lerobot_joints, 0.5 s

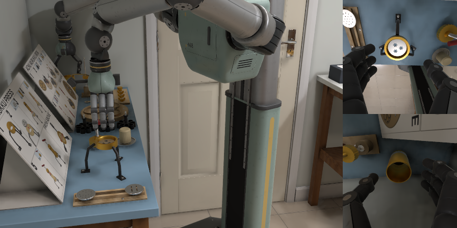R joints -34 113 -2 64 -62 33 99, 395 -743 111, 1 1 -100, 94 -33 1, 80, tips 0 -50 145, 23 48 147, 0 48 147, -23 48 147. L joints 117 17 -113 101 -70 22 -119, 511 53 175, 0 0 -100, -38 -92 0, 88, tips 0 54 145, 23 -52 147, 0 -52 147, -23 -52 147. Torso joints 715. Base. Camera 887 1126 620, -46 -81 -36, -87 50 -1
{"right_j1.pos": -34.1, "right_j2.pos": 112.7, "right_j3.pos": -2.1, "right_j4.pos": 63.8, "right_j5.pos": -61.6, "right_j6.pos": 33.5, "right_j7.pos": 98.8, "right_grip.pos": 63, "right_thumb_x.pos": 0.0, "right_thumb_y.pos": -49.8, "right_thumb_z.pos": 145.2, "right_index_x.pos": 23.0, "right_index_y.pos": 47.9, "right_index_z.pos": 146.7, "right_middle_x.pos": 0.0, "right_middle_y.pos": 47.9, "right_middle_z.pos": 146.7, "right_ring_x.pos": -23.0, "right_ring_y.pos": 47.9, "right_ring_z.pos": 146.7, "left_j1.pos": 117.2, "left_j2.pos": 16.8, "left_j3.pos": -113.1, "left_j4.pos": 101.0, "left_j5.pos": -70.1, "left_j6.pos": 22.4, "left_j7.pos": -119.4, "left_grip.pos": 70, "left_thumb_x.pos": 0.0, "left_thumb_y.pos": 54.1, "left_thumb_z.pos": 144.9, "left_index_x.pos": 23.0, "left_index_y.pos": -51.6, "left_index_z.pos": 146.7, "left_middle_x.pos": 0.0, "left_middle_y.pos": -51.9, "left_middle_z.pos": 146.5, "left_ring_x.pos": -23.0, "left_ring_y.pos": -51.8, "left_ring_z.pos": 146.6, "t1.pos": 715.4, "forward.pos": 0.0, "left.pos": 0.0, "turn_left.pos": 0.0}

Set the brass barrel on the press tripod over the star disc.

{"right_j1.pos": -38.6, "right_j2.pos": 111.2, "right_j3.pos": -0.1, "right_j4.pos": 63.6, "right_j5.pos": -58.2, "right_j6.pos": 32.4, "right_j7.pos": 100.3, "right_grip.pos": 53, "right_thumb_x.pos": 0.0, "right_thumb_y.pos": -45.2, "right_thumb_z.pos": 145.2, "right_index_x.pos": 23.0, "right_index_y.pos": 38.8, "right_index_z.pos": 146.6, "right_middle_x.pos": 0.0, "right_middle_y.pos": 38.8, "right_middle_z.pos": 146.6, "right_ring_x.pos": -23.0, "right_ring_y.pos": 38.8, "right_ring_z.pos": 146.6, "left_j1.pos": 117.2, "left_j2.pos": 16.8, "left_j3.pos": -113.1, "left_j4.pos": 101.0, "left_j5.pos": -70.1, "left_j6.pos": 22.4, "left_j7.pos": -119.4, "left_grip.pos": 71, "left_thumb_x.pos": 0.0, "left_thumb_y.pos": 54.2, "left_thumb_z.pos": 145.0, "left_index_x.pos": 23.0, "left_index_y.pos": -52.2, "left_index_z.pos": 146.6, "left_middle_x.pos": 0.0, "left_middle_y.pos": -52.3, "left_middle_z.pos": 146.5, "left_ring_x.pos": -23.0, "left_ring_y.pos": -52.2, "left_ring_z.pos": 146.6, "t1.pos": 715.5, "forward.pos": 0.0, "left.pos": 0.0, "turn_left.pos": 0.0}
